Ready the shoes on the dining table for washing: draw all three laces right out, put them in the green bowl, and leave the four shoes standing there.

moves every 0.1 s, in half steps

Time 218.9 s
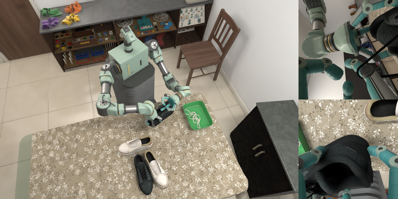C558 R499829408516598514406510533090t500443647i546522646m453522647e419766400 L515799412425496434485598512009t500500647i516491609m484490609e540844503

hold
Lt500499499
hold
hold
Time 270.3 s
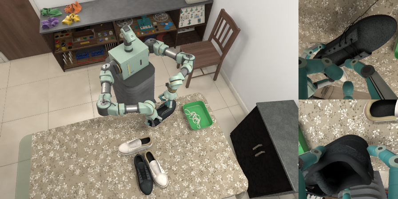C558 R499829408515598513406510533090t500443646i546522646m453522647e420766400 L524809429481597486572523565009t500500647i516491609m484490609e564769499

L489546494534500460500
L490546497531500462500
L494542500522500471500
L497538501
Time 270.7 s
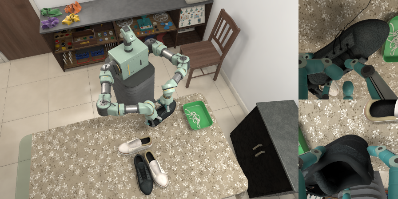C558 R499829408515598513406510533090t500443646i546522646m453522647e420766400 L523816428498600501574501567009t500500647i516491609m484490609e554764490

L499534504
L499532504
L496522501497500503500
L491512495494500506500
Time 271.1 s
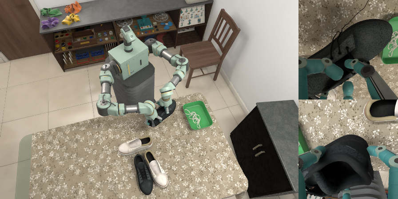C558 R499829408515598513406510533090t500443646i546522646m453522647e420766400 L523822428503600504574494567009t500500647i516491609m484490609e553767488

L488502492493500510500
L486498491490500511500e507528498
L486496491490500511500
L487496494487500513500
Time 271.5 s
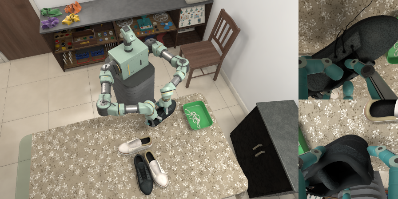C558 R499829408515598513406510533090t500443646i546522646m453522647e420765400 L521823426498600500574501567009t500500647i516491609m484490609e554770489

L491498495483500520500
L494496498474500527500
L497496501470500534500
L499496504465498537500
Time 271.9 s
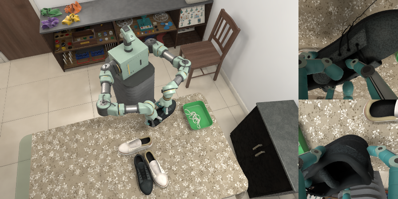C558 R499829408515598513406510533090t500443646i546522646m453522647e420765400 L519823425489599492574514566009t500500647i516491609m484490609e560776492

L501496504464498539500
L499496504464498541500
L499496502464500541500
L499496502464500541500
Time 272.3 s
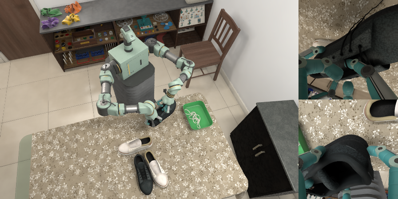C558 R499829408515598513406510533090t500443646i546522646m453522647e420766400 L518822424467590472567543561009t500500647i516491609m484490609e568788501

L501496503464500541500
L501494503464498541500
L501494503462498540500
L499492502461498542500e502612553
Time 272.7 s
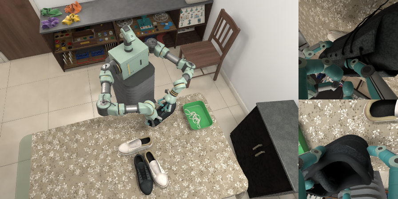C558 R499829408515598513406510533090t500443646i546522646m453522647e420766400 L518822423450575457555566551009t500500647i516491609m484490609e572802510

L499492502461498542500e492616550
L497492501461500542500
L499486502461498542500
L499476502461500542500
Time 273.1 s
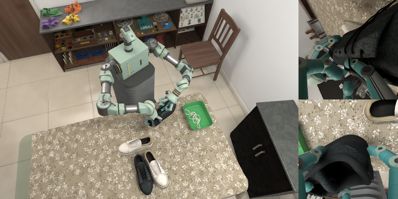C558 R499829408515598513406510533090t500443646i546522646m453522647e420766400 L517820423436553444538585536009t500500647i516491609m484490609e571819518

L499468502463498543500
L500466500464498541500
L501466498473498538500
L502468494484498531500
